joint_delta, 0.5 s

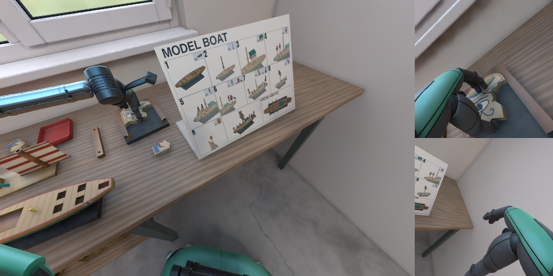R joints 85 100 -11 130 93 -86 33, 418 -341 348, 33 -11 -94, 94 1 33, 96, tips 15 -12 123, 24 105 124, 6 106 125, -10 40 68, -22 39 64. L joints 127 75 -115 119 43 -76 90, 579 370 41, 15 9 -99, -77 -61 -17, 63, tips 15 -8 124, 24 -85 126, 7 -86 125, -10 -41 65, -22 -40 59. Torso joints 106. Base. Camera 225 17 365, 61 16 -77, 18 -98 -6

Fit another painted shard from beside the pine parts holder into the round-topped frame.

Rt500500500i500500500m499500500r500500499l501500496 L517509522504525480472501t500500500i500500500m500501500r500501501l501500501 B500500500
